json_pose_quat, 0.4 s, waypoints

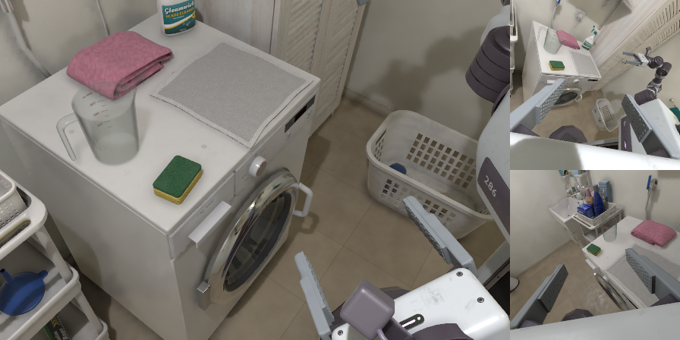R 292 -417 474, 85 22 -48, 25 -97 -1, 104. L 447 114 506, 0 -94 -35, -89 -16 43, 102. Camera 596 305 860, -14 -62 -77, -99 16 5
{"right": {"position": [0.292, -0.417, 0.474], "rotation": [0.068, -0.853, -0.103, -0.507], "gripper": 0.104}, "left": {"position": [0.447, 0.114, 0.506], "rotation": [0.487, 0.700, -0.428, 0.299], "gripper": 0.102}}

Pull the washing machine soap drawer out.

{"right": {"position": [0.319, -0.421, 0.432], "rotation": [0.141, -0.845, -0.072, -0.510], "gripper": 0.064}, "left": {"position": [0.461, 0.087, 0.459], "rotation": [0.520, 0.704, -0.396, 0.279], "gripper": 0.046}}
